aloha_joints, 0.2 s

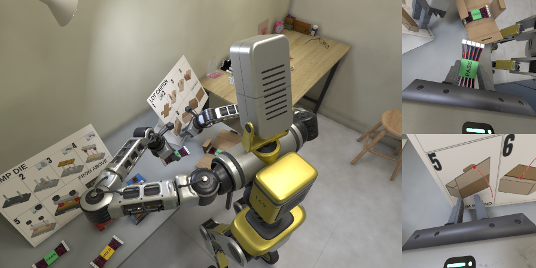R joints 63 23 -82 99 -142 57 43, 512 37 51, 53 42 -74, 63 -78 0, 26. L joints 99 72 -101 126 -68 64 -45, 339 173 150, -3 -50 -86, -100 6 0, 39. Torso joints 362. Base. Camera -273 435 991, 57 -37 -74, -56 -83 -1
[1.727, 1.250, -1.766, 2.201, -1.192, 1.110, -0.789, 0.35, 1.095, 0.406, -1.424, 1.720, -2.487, 0.991, 0.743, 0.23, 0.362, 0.000, 0.000, 0.000]

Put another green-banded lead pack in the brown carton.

[1.726, 1.250, -1.766, 2.199, -1.191, 1.110, -0.791, 0.24, 1.078, 0.314, -1.419, 1.625, -2.554, 0.972, 0.775, 0.23, 0.362, 0.000, 0.000, 0.000]
